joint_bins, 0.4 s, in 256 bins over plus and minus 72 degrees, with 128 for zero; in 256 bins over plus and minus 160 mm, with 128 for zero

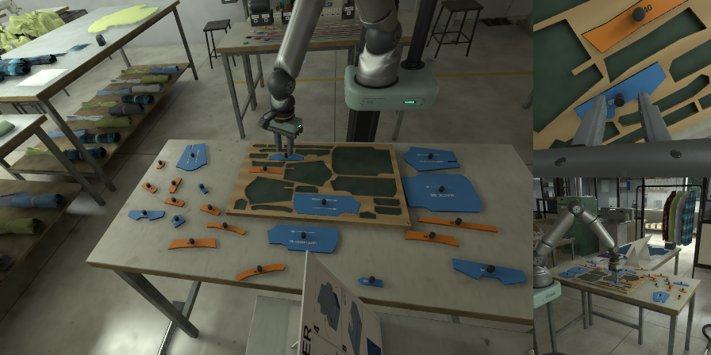R joints 40 35 2 110 0 32 -13, 431 -311 50, 5 -3 -100, -43 -90 0, 33. Torso joints 523. Base. Camera 1103 -180 616, -68 -21 -71, -18 98 -12

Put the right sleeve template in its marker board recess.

137 135 127 108 128 144 119 76 128 128 128 128
